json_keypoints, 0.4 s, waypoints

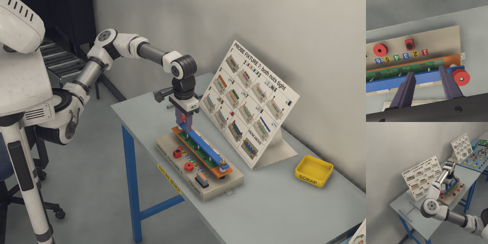R 644 -107 135, 0 1 -100, -20 98 0, 43. Base. Camera 178 -1259 1097, 30 74 -61, 93 -37 0
{"arm": {"points": [643.7, -107.7, 254.7, 650.5, -137.8, 134.6, 637.6, -76.3, 134.9]}, "base": [0.0, 0.0, 0.000]}

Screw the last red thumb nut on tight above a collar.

{"arm": {"points": [623.3, -185.1, 234.7, 650.5, -200.9, 114.7, 596.4, -169.1, 114.7]}}
